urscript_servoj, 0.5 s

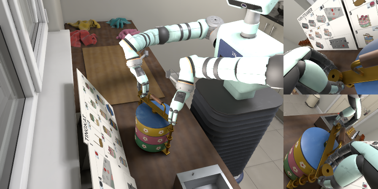R joints 93 21 -53 55 132 -95 -22, 552 71 216, 0 0 -100, -20 98 0, 24, tips 12 18 105, 18 55 106, 4 54 106. L joints 125 68 -113 121 112 -104 161, 478 246 214, 0 0 -100, -59 -80 0, 24, tips 13 -18 105, 18 -54 106, 3 -54 106. Torso joints 223. Base. Camera 777 778 796, -24 -75 -62, -96 26 5
servoj([1.6166, 0.3604, -0.9198, 0.9661, 2.2988, -1.6592, -0.3900]) # right
rq_move(181) # right
set_thumb([0.012, 0.018, 0.105]) # right
set_index([0.018, 0.055, 0.106]) # right
set_middle([0.004, 0.054, 0.106]) # right
servoj([2.1815, 1.1875, -1.9638, 2.1201, 1.9490, -1.8183, 2.8132]) # left
rq_move(180) # left
set_thumb([0.013, -0.018, 0.105]) # left
set_index([0.018, -0.054, 0.106]) # left
set_middle([0.003, -0.054, 0.106]) # left
set_torso([0.223])
set_base([0.000, 0.000, 0.0000])

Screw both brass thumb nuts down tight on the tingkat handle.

servoj([1.5977, 0.4542, -0.9822, 1.1783, 2.1084, -1.4520, -0.0915]) # right
rq_move(233) # right
set_thumb([0.014, 0.035, 0.101]) # right
set_index([0.017, 0.046, 0.102]) # right
set_middle([0.004, 0.050, 0.103]) # right
servoj([2.1047, 1.2998, -1.8772, 2.2039, 1.7652, -1.7103, 2.5312]) # left
rq_move(235) # left
set_thumb([0.013, -0.032, 0.102]) # left
set_index([0.018, -0.045, 0.103]) # left
set_middle([0.003, -0.052, 0.104]) # left
set_base([0.000, 0.000, -0.0001])
